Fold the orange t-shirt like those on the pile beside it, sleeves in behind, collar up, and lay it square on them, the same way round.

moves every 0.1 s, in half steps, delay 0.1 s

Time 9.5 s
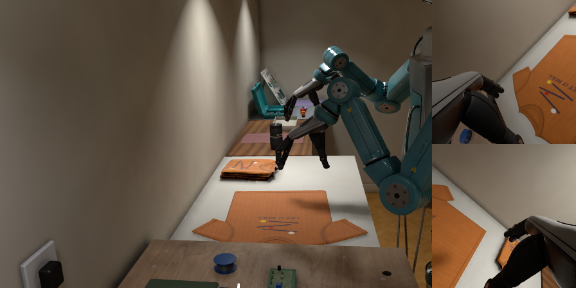C515 R569584633500600500404500528096t515488623i521606624m504606625e648575651 L549595537500600500596500472096t515512623i521394624m504394625e598601490

hold
R502502506500504500500
R504502516500508500500
R505504532500514500500
R505506544500520500500
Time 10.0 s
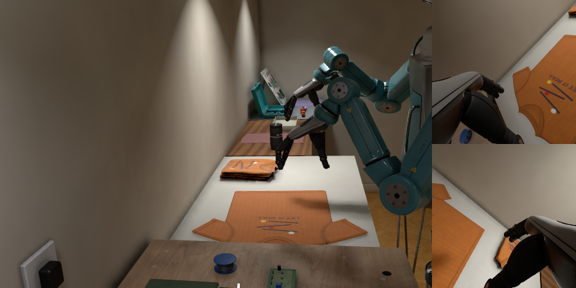C515 R570584636500600500406500534096t515488623i521606624m504606625e650575652 L549595537500600500596500472096t515512623i521394624m504394625e598601490

R506508552500526500500
R508508554500528500500
R508510556500528500500
R508508558502528500500
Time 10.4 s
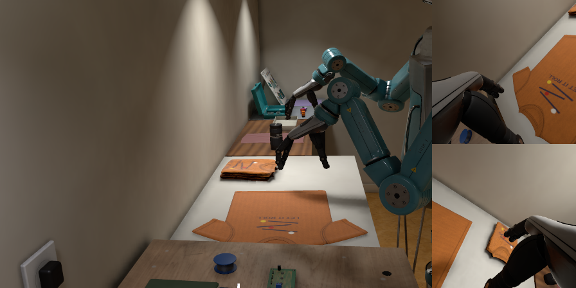C515 R571586647500600499414500551096t515488623i521606624m504606625e653574652 L549595537500600500596500472096t515512623i521394624m504394625e598601490

R508508558502528500500
R508508558500528500500
R508508558500528500500
R508510556502528500500
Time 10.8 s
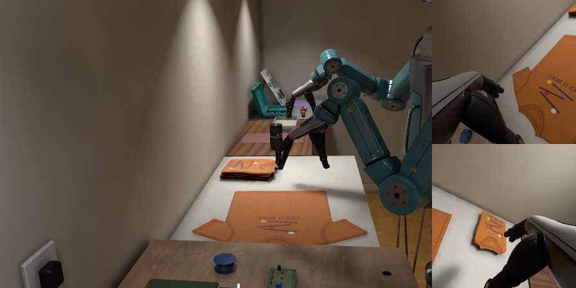C515 R573588659500600499426501567096t515488623i521606624m504606625e655573653 L549595537500600500596500472096t515512623i521394624m504394625e598601490

R508508556502528500500
R508508556500528500500
R508508556500528500500
R508508554502526500500
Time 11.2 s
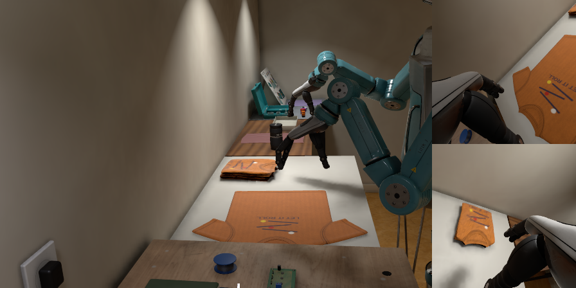C515 R574590671500600499441500581096t515488623i521606624m504606625e655573653 L549595537500600500596500472096t515512623i521394624m504394625e598601490

R507506546502522500500
R505504534500518500500
R501504520500510500500
R500502508
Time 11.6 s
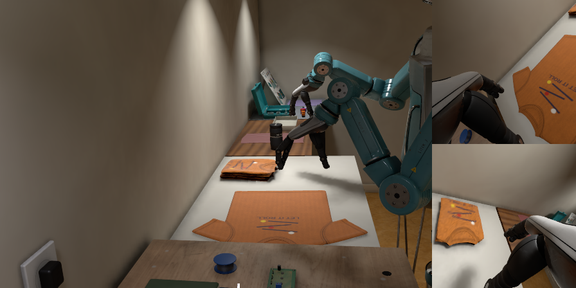C515 R575591679500600500452500588096t515488623i521606624m504606625e654573653 L549595537500600500596500472096t515512623i521394624m504394625e598601490

hold
hold
B500499500
B501490500
B502474500
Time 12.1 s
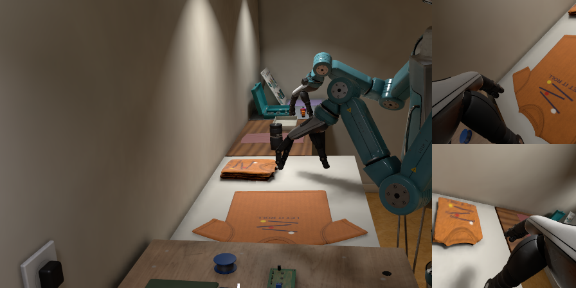C515 R575590680500600500452500588096t515488623i521606624m504606625e654573655 L549595538500600500596500472096t515512623i521394624m504394625e598601491

R502504506 B503459500
B503451499
B503450499
B503455500
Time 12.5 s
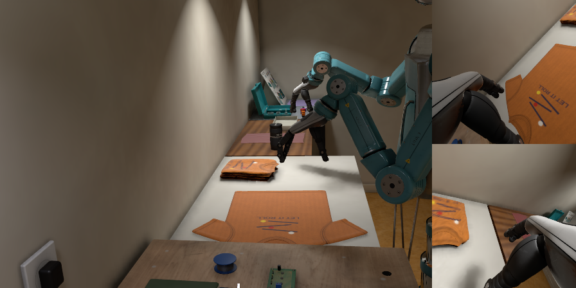C515 R580591700500600500452500588096t515488623i521606624m504606625e659573674 L553595558500600500596500471096t515512623i521394624m504394625e602601511

B502467500
B501484500
hold
hold
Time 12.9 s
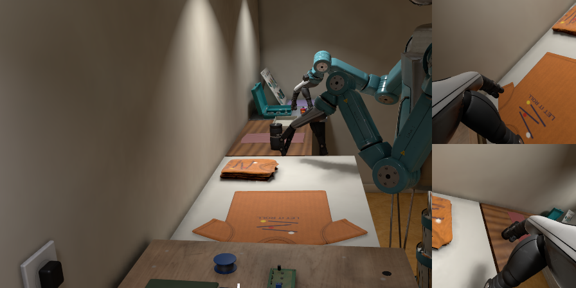C515 R582591709500600500452500588096t515488623i521606624m504606625e661573683 L555595567500600500596500472096t515512623i521394624m504394625e604601520

hold
hold
hold
hold
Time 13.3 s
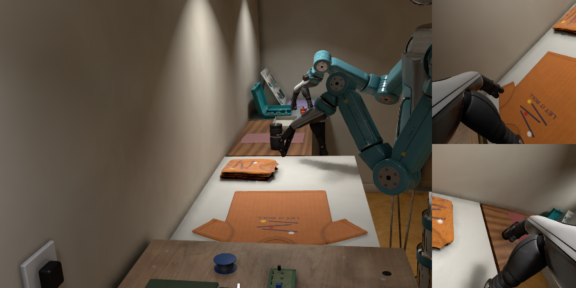C515 R582591708500600500452500588096t515488623i521606624m504606625e661573682 L555595566500600500596500472096t515512623i521394624m504394625e604601519

hold
R500508500e496510498 L500506500e492506494
R500522502e492532494 L500520502e492520496
R498538500e490552490 L498538500e500538504
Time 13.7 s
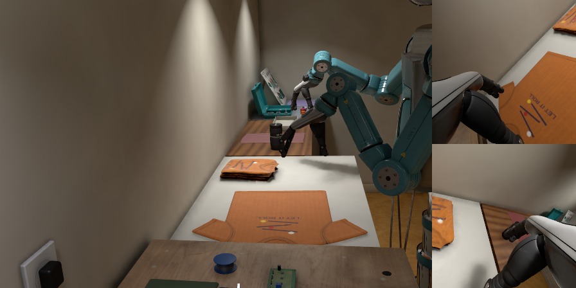C515 R582593708500600500452500588096t515488623i521606624m504606625e660575682 L555597566500600500596500472096t515512623i521394624m504394625e603602518

R498550500e490562490 L498552500e512550508
R500558500e492566488 L500558500e520554509
R500552500e492562490 L500552500e516550512
R500544500e490558494 L500544500e512548514
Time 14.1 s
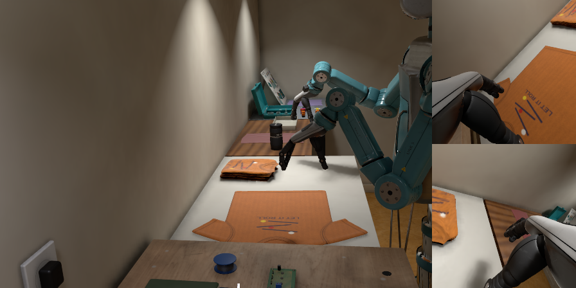C515 R582604708500600500452500588096t515488623i521606624m504606625e659589679 L555608566500600500596500472096t515512623i521394624m504394625e607613520

R500542500e490556494 L500542500e508546514
R502536500e488556494 L500536500e504544516
R502520500e484546496 L502520500e495534518
Re486524498
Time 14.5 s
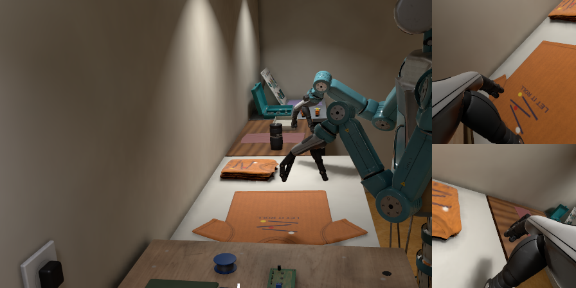C515 R582611708500600500452500588096t515488623i521606624m504606625e656600678 L555615566500600500596500472096t515512623i521394624m504394625e607622524

hold
hold
hold
hold
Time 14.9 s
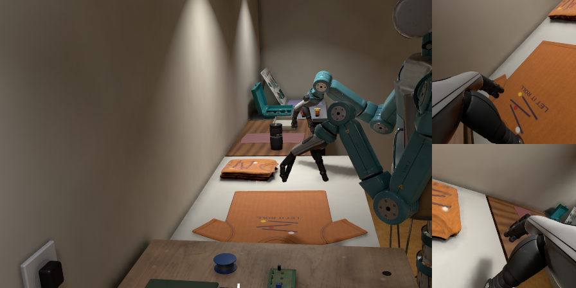C515 R582611708500600500452500588096t515488623i521606624m504606625e655601678 L555615566500600500596500472096t515512623i521394624m504394625e607622524

R490502486500496500500t500502501i500498501m500497500 L490502496t500498501i500502501m500503500
R479502471500492500500t500508501i500492501m500492500 L478500489500498500500t500492501i500508501m500508500e480498485
R463502453500486500500t500511501i500489501m500488500 L465502481500496500500t500489501i500511501m500512500e465496473
R454502441500482500500t500512500i500488500m500488500 L455504477500496500500t500488500i500513500m500512500e455494463
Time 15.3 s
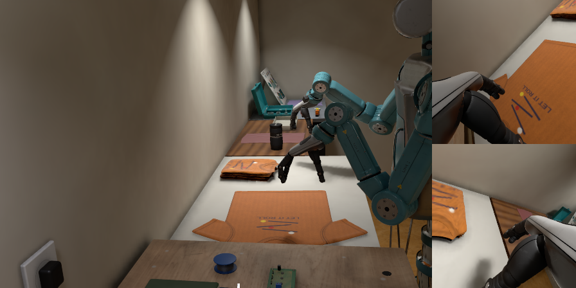C515 R578611703500600500447500585087t515496624i521597626m504598625e653601677 L551615564500600500596500473087t515504624i521403626m504402625e603622521

R446504428500478500500t500512500i500489500m500488500 L449506474500496500500t500488500i500511500m500512500e451492454
R442506422500476500500t500512500i500489500m500488500 L445506472500494500500t500488500i500511500m500512500e448486446
R438510420500474500500t500514500i500488500m500488500 L443510470500494500500t500486500i500512500m500512500e448484440
R438512422500474500500t500512500i500489500m500488500 L443512470502494500500t500488500i500511500m500511500e452482438
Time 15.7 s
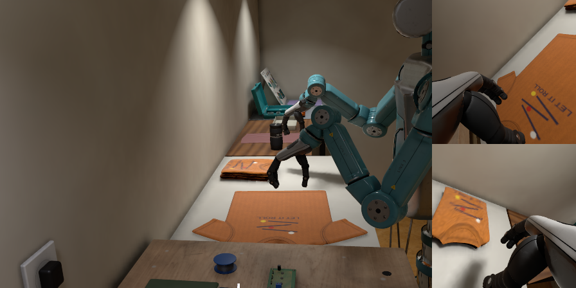C515 R566612687500600500434500575057t515511624i521583626m504583625e644603674 L540616558500600499597500476057t515489624i521418626m504417625e592619511

R440514426498476500500t500509500i500495500m500497500 L447514472t500491500i500505500m500503500e462484447
R442516428498476500500t500499500m500499500 L449514474500496500500t500501500m500501500e477486463
R444518432500476502500t500499500i500499500m500499500 L451518476500496500500t500501500i500501500m500501500e489492478
R446520434500476502500t501512498i500489498m500493499 L453520479500496502500t501488498i500511498m500506499e492494484
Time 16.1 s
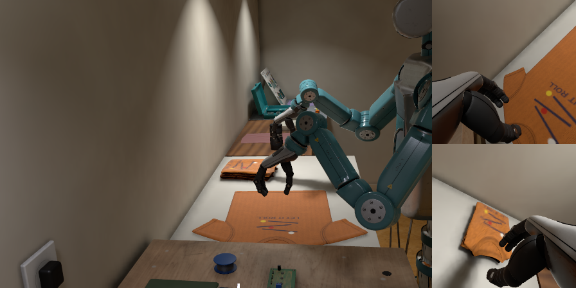C515 R554615672500600500422500562047t515516624i521577626m504578625e635605668 L529620553501600500598499479046t515484624i521423626m504422625e587616503

R448522438500478500500t500502500i500498500m500498500 L455522481500496502500t500498500i500502500m500502500
R448524440500478500500t500507499i500496499m500497499 L457522483500496500500t500494499i500503499m500503499
R450524442498478502500t499495501i500504501m500501501 L461524483t499505501i500495501m500499501
R452526444498478502500m500501500 L462524485500498500500
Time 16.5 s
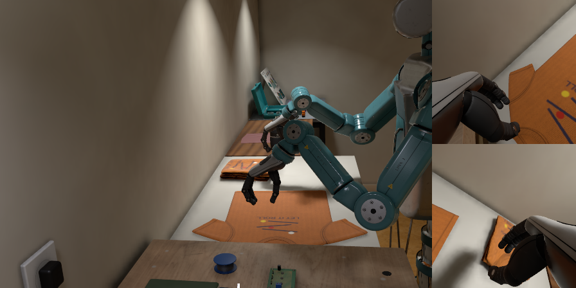C515 R543620659500600500413500549035t515523624i521572625m504574625e628606663 L520624549501600500598499482036t516478624i521428625m504425625e585616500

R454528449500478500500 L464526487502498502500
R453532453500480500500t500498500 L466526489
R455532457500480502500i500501500 L468528491
R457534457500480502500 L470530493
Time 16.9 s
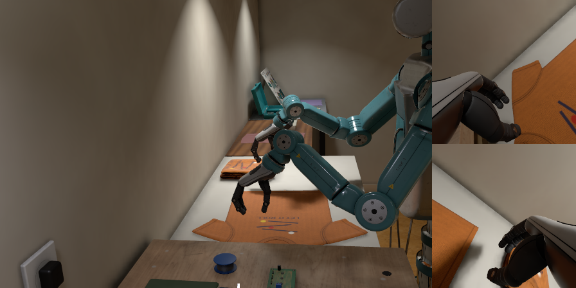C515 R534626649501600500406500535042t515518624i521575626m504575625e622606657 L513630547500600500598500483042t515481625i521425626m504424626e585615499

R459540461500480500500 L474536493
R461546465500482500500 L478542493
R467554471500484502500 L482546495
R473556477500488502500 L484542498
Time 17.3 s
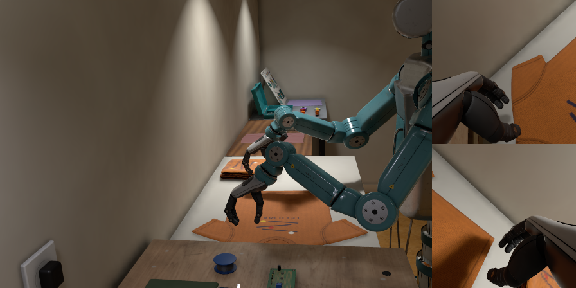C515 R526636642500600501403500522042t515518624i521575626m504575625e618606653 L508638545500600500598500483042t515482625i521425626m504424626e585615498

R481548483498490500500 L488534500
R486534490500492500500 L492524500
R492518494500496502500 L498514500
L500504500
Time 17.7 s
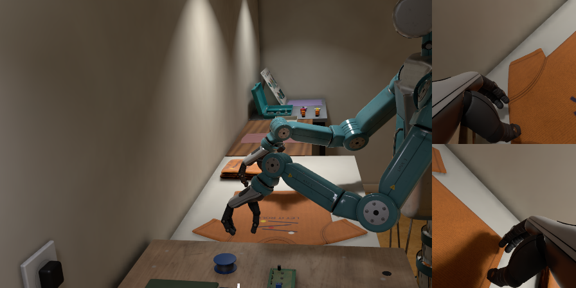C515 R523643639500600500401500517042t515518624i521575626m504575625e617607650 L506644545500600500598500483042t515482625i521425626m504424626e586616498

hold
hold
hold
Le490492486
Le477480465
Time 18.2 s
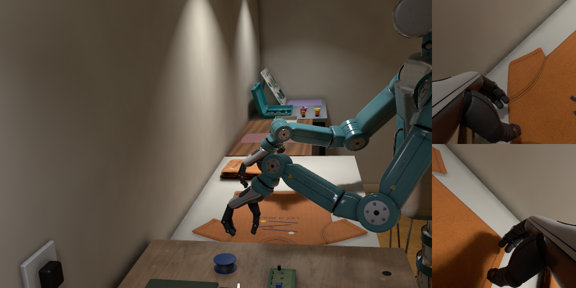C515 R523643639500600500401500517042t515518624i521575626m504575625e617607650 L506643545500600500598500483042t515482625i521425626m504424626e585615497

Le467470451
Le464464449
Le461458451
L500500500e463456457
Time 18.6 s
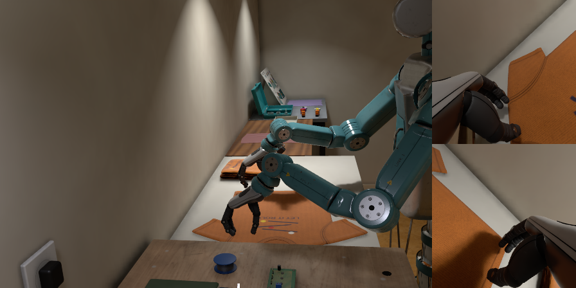C515 R523644639500600500401500517042t515518624i521575626m504575625e617607650 L506643545500600500598500483042t515482625i521425626m504424626e579608487

Le463454461
Le471460471
L500500498500500498500
hold
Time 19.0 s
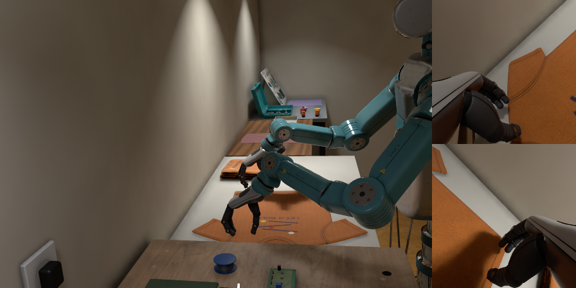C515 R523643639500600500401500517042t515518624i521575626m504575625e617607650 L506643545500600500598500483042t515482625i521425626m504424626e573601481

hold
hold
R500506500 L500506502
R500512502 L500512502
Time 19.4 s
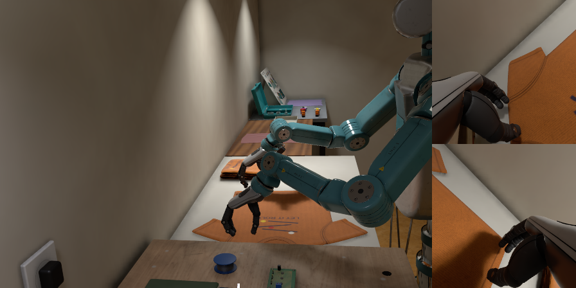C515 R523644639500600500401500517042t515518624i521575626m504575625e617607650 L506644545500600500598500483042t515482625i521425626m504424626e573601481

R500518502 L502516502
R502518502 L500518502
R502518502 L500520502
R500518502 L502518502
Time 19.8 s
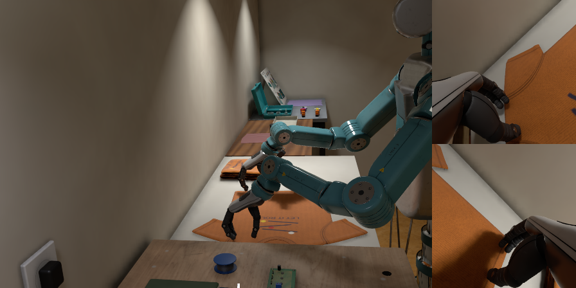C515 R523647639500600500401500517042t515518624i521575626m504575625e618608649 L506647546500600500598500483042t515482625i521425626m504424626e574602482

R500518502 L502516502
R500514502 L500514502
R500508502 L500510500
hold
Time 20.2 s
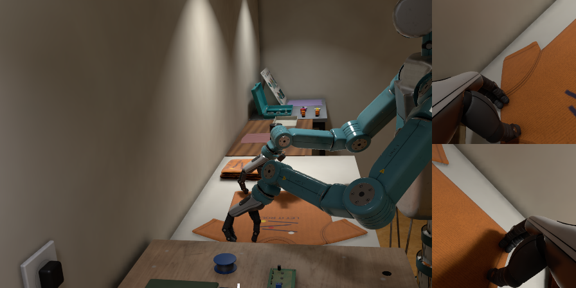C515 R523650640500600500401500517042t515518624i521575626m504575625e618608649 L506650546500600500598500483042t515482625i521425626m504424626e574603483

hold
R500504500t500503500i500497500m500498501 L500506500t500496500i500503500m500504500
R500506500t500505500i500494500m500496501 Lt500493500i500506500m500506500
Rt500505500m500495500 L502508500
Rt500505500i500494500m500495500 Lt500494500i500506500m500506500
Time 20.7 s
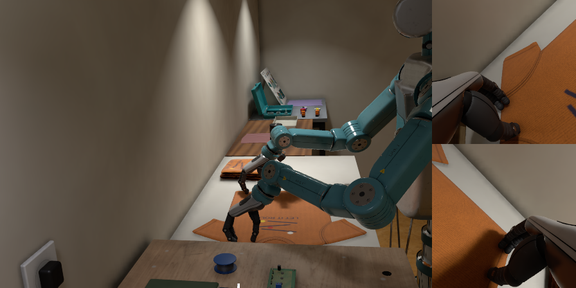C515 R523650640499600500401499517035t515521624i521571626m504572625e618608649 L506650546500600500598500483033t515477625i521429626m504429626e575603483

Rt500504500i500494500m500495500 Lt500494500i500506500m500506500
Rt500505500i500494500m500495500 Li500506500m500506500
Rt500505500i500494500m500495500 Lt500494500i500506500m500506500
Rt500505500i500494500m500495500 Lt500494500i500506500m500506500
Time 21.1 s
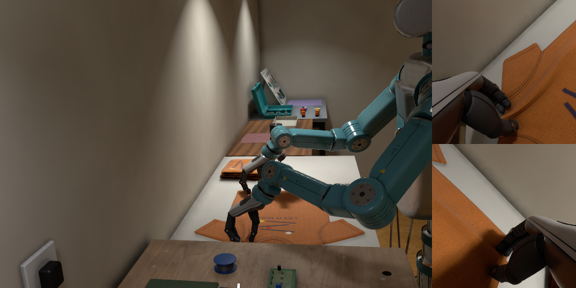C515 R523650640500600500401500517024t515525625i521564626m504565625e618608649 L507650546500600500598500483021t515472625i521436626m504437626e575603483

Rt500505500i500493500m500495500 Lt500494500i500506500m500506500
Rt500505500i500493500m500495500 Lt500493500i500506500m500506500
Rt500505500i500493500m500495500 Lt500493499i500506499m500506499
Rt500506500i500493499m500495500 Lt500493499i500506499m500506499
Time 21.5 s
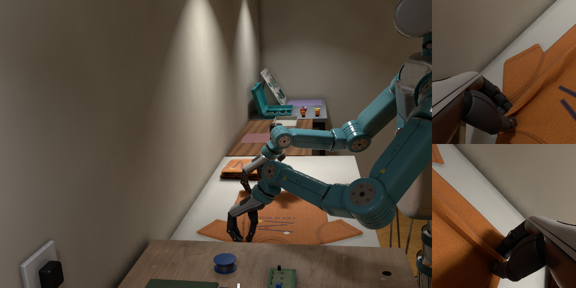C515 R523650640499600500401499517012t515530625i521556626m504559625e618608649 L507650546500600500598500483007t515466625i521444626m504444626e575603483

Rt500506500i500492499m500495500 Lt501493500i500506500m500506500
Rt500507500i500493499m500495500 Lt501496500m500505500
Rt500508499i500494498m500495500 Lt501499499i500506499m500506500
Rt500503499m500495500 Lt501489497i499507498m500504498
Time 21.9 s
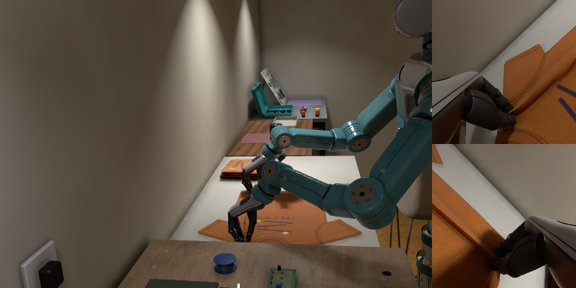C515 R523650640500600500401500517002t515534626i522550626m504553625e618608649 L506650546500600500598500483002t515465626i521447626m504448626e574603483

Rm500495500 Lt503473490i498516493m500508495
Rm500494500 Lt505460481i497524488m501511493
Rt502519494i498492497m500496497 L500508498t506456477i498527485m501513492
Rt503533486i497483491m501492494
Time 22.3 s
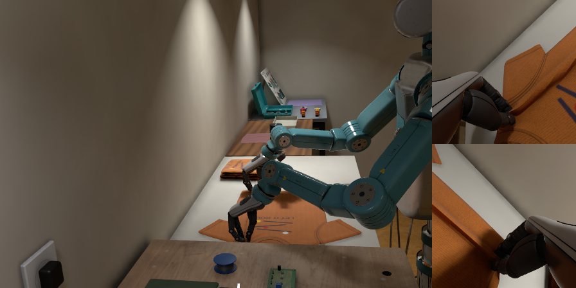C515 R523650640499600500401499517001t515534625i521549625m504549626e618608649 L507650546500600500598500483000t515463625i521448626m506449626e575603483

Rt505543478i497475486m501489492 Lm499514492
hold
Li496528485
Rt505541478
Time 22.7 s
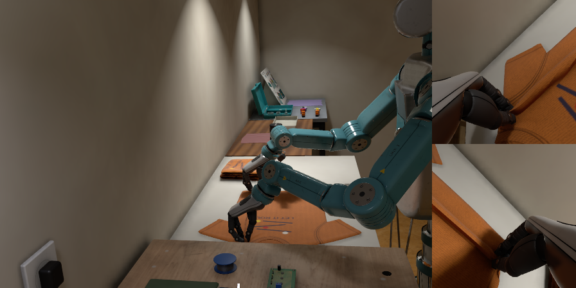C515 R523650640500600500401500517000t515536625i521550625m504550625e618608649 L507650546500600500598500483000t515462625i522448626m504449626e575603483

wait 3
Lt505457476
hold
hold
R498496502 L498498500
R496486502500500500500 L496486500500500502500
R494470504500500502500t505541478 L492470502500500504500e490488494
R492456502502500504500 L492458502500500504500
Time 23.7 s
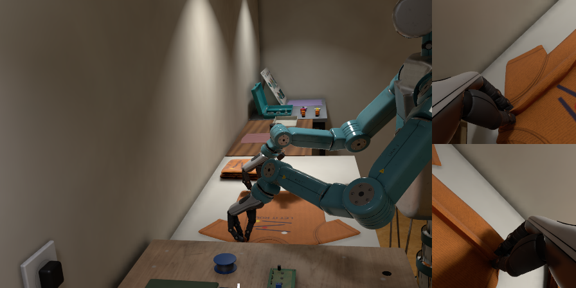C515 R522647640499600500401499517000t515536625i521550625m504550625e617608650 L506647546499600500598501483000t515462625i522447626m504449626e574602482

R492452502502500504500 L492452502500500504500
R490454502500500504500 L490452502502500504500
R490454504500500504500 L490452502502500504500
R490452504500500504500 L490452502
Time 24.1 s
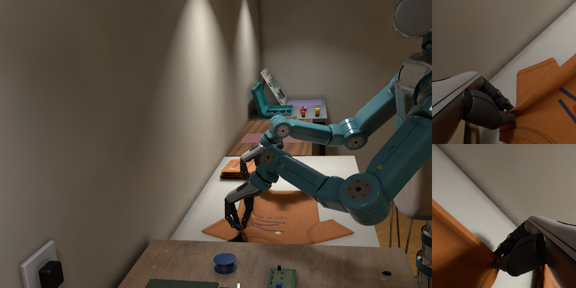C515 R520637640496600501402496517000t515536625i521550625m504550625e615605651 L504637547496600501598504483000t515462625i522447626m504449626e571599482

R492452502502500504500 L490454502500500504500
R492452502502500504500 L490454502500500504500
R492454502500500504500 L492454502500500504500
R490456502500500504500 L492454502
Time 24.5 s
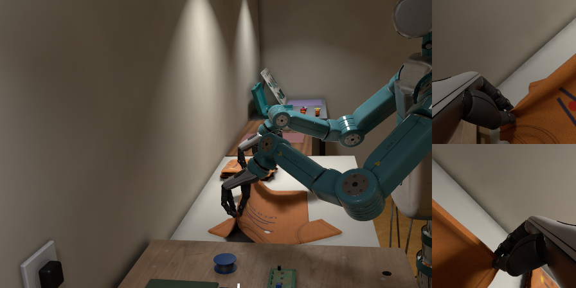C515 R518627641493600501402493517000t515536625i521550625m504550625e613603652 L502627547493600501598507483000t515462625i522447626m504449626e569596482

R492462502 L492462502502500504500
R494472500 L494472502
R498484500 L498486500
hold
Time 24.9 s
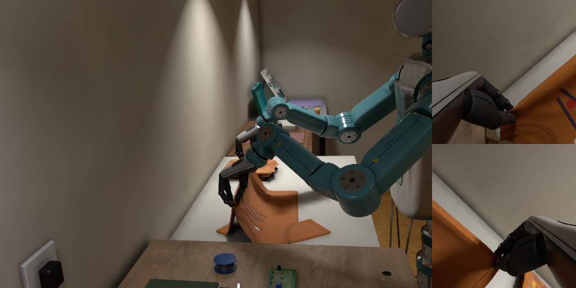C515 R517621641492600501402492517000t515536625i521550625m504550625e611600652 L500621547492600502598509483000t515462625i522447626m504449626e567595483

L500500500
hold
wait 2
R500500502500500502500
hold
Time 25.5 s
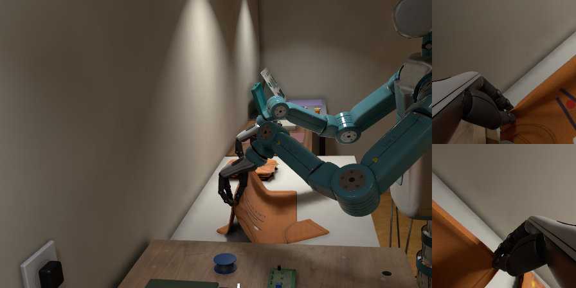C515 R517621641492600501402492517000t515536625i521550625m504550625e611601652 L500621547492600502598509483000t515462625i522447626m504449626e567595483

R500500500
hold
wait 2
R500494502 L496494502500500502500
R498488504502502502500 L494488506500502504500
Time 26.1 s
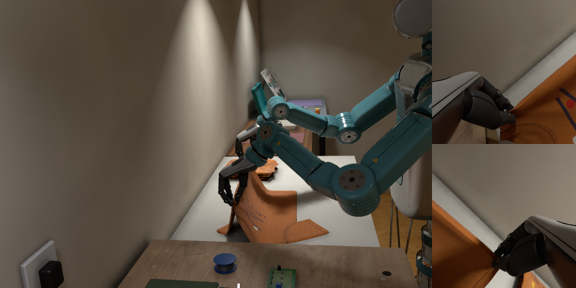C515 R517621641491600501402491517000t515536625i521550625m504550625e611601652 L500621547491600502598509483000t515462625i522447626m504449626e567595483

R498478508502504506500 L488478510500502504500
R498472510502504506500 L486470512502504506500
R498464512502504508500 L482464513502504508500
R496460514502506508500 L479460517502506510500e486480508
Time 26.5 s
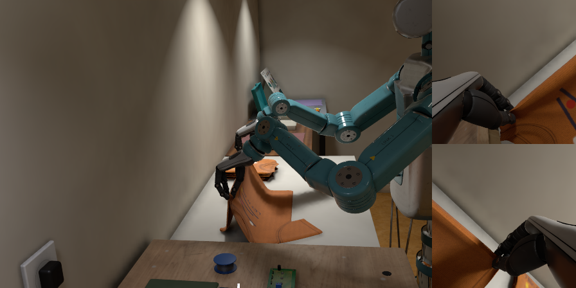C515 R516615643487599503403487520000t515536625i521550625m504550625e611600653 L497615550487599503597513480000t515462625i522447626m504449626e565593485

R496458514502506510500 L477456519502506510500i496529484
R496456514502506510500 L477456519504506510500m502514492
R498456514502506510500e496488514 L477458519504506510500
R496456516504506510500 L477456517504506510500
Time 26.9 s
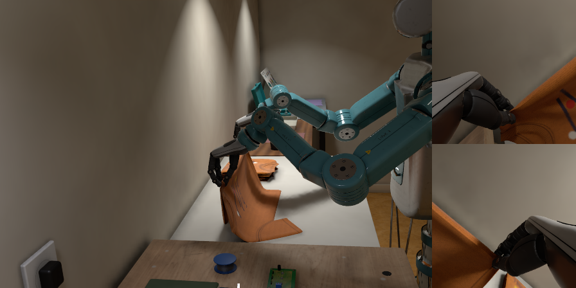C515 R515606646480598505405479524000t515536625i521550625m504550625e610597655 L492606554480598505595520477000t515462625i522447626m502450625e562589487

R496456514504506508500 L477456517502506510500
R496454512502506510500 L477454519502506510500
R496456514502506510500 L477456519504506510500
R496456516504506510500 L477456519504506510500
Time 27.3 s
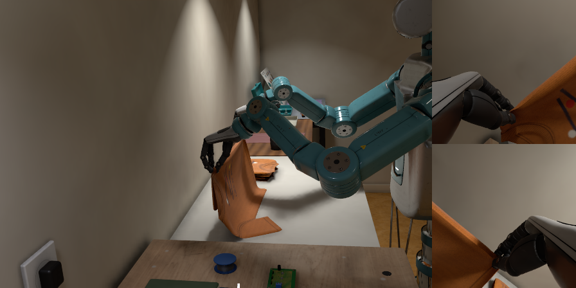C515 R514597649474596508408472527000t515536625i521550625m504550625e609595656 L487597558474596508592527473000t515462625i522447626m502450625e559585490

R496456514504506510500 L477456519504506510500
R496456512504506508500 L477456519504506510500
R496458512504506508500 L477456519504506510500
R496456512504506510500 L477456517504506510500
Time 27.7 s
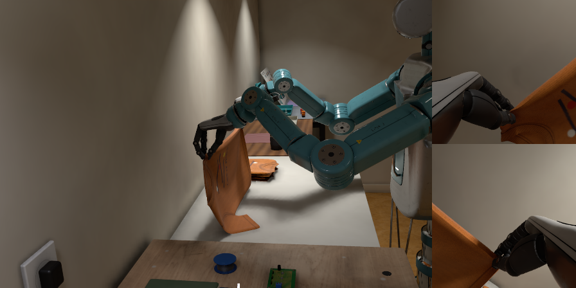C515 R512587652468594511411466530000t515536625i521550625m504550625e607592657 L482587562468594511589534470000t515462625i522447626m502450625e556581494

R496458514504506510500 L477456519504506510500
R496456514504504510500 L477456519504504510500
R496456514504506510500 L477456519504504510500
R496456512504506510500 L477456519504506510500
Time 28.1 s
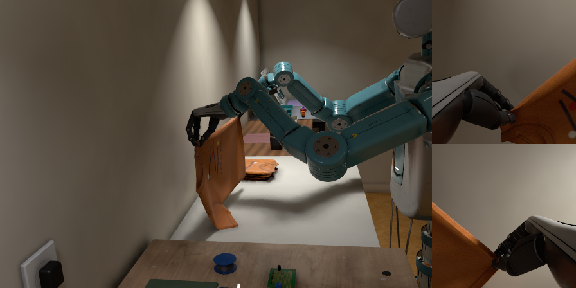C515 R511578655462591515415459533000t515537625i521550625m504549625e605589658 L477578566462591515585541467000t516462625i522447626m502450625e554577498

R496456510504506508500 L477458519504506510500
R496458512504506508500 L477458517504506510500
R496464510504504508500 L481462517504506508500
R496468508504504508500 L484468516504504508500
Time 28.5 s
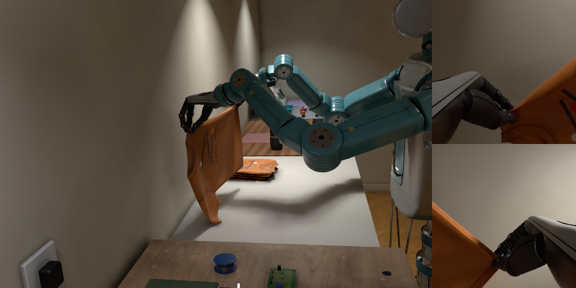C515 R510570657457588519419453535000t515537625i521550625m504549625e603586658 L472569570457588519581547465000t516462625i522447626m502450625e552573502

R498476506 L488476512504502506500
R498482506502502504500 L492484508502502504500
L496490504
hold
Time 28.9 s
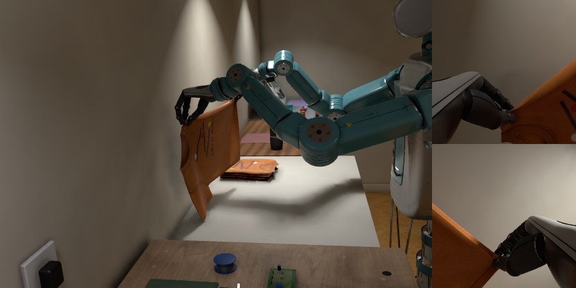C515 R510566659454586521421450536000t515537625i521550625m504549625e602585658 L470566572455587521579550464000t516462625i522447626m502450625e552571503

R500500500
hold
hold
hold
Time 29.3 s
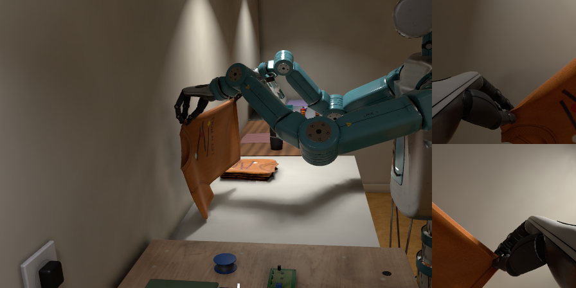C515 R510566659454586521421450536000t515537625i521550625m504549625e602585658 L470566572454587521579550464000t516462625i522447626m502450625e552571503

hold
hold
hold
hold
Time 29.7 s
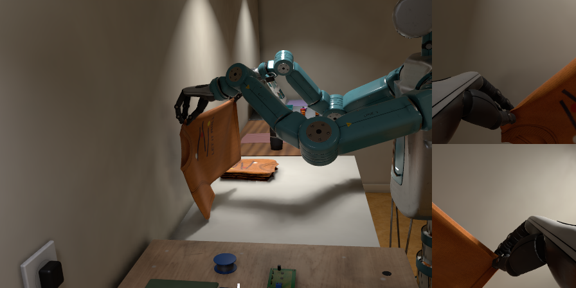C515 R510566659454587521421450536000t515537625i521550625m504549625e602585658 L470566572454587521579550464000t516462625i522447626m502450625e552571503

hold
hold
hold
hold
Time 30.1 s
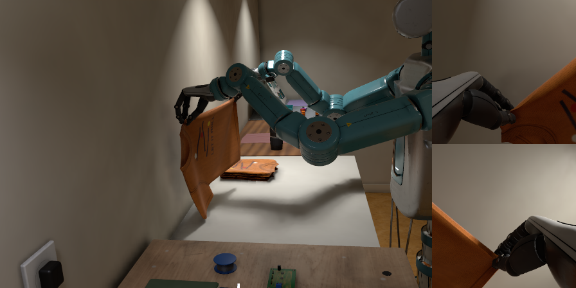C515 R510566659454587521421450536000t515537625i521550625m504549625e602585658 L470566572454587521579550464000t516462625i522447626m502450625e552571503

hold
hold
hold
hold
R506504498 L504504498e500498490
